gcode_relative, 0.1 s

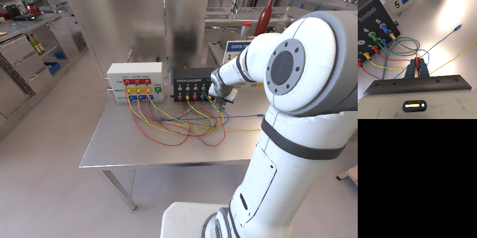R 578 -30 134, 45 -24 -86, -46 -89 0, 12. Base. Head 3 46. Camera 4 154 591, 70 4 -72, 5 -100 0

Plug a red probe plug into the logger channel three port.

G91 G1 X9.1 Y16.2 Z-1.5 A-0.1 B0.0 C4.3 S0.0
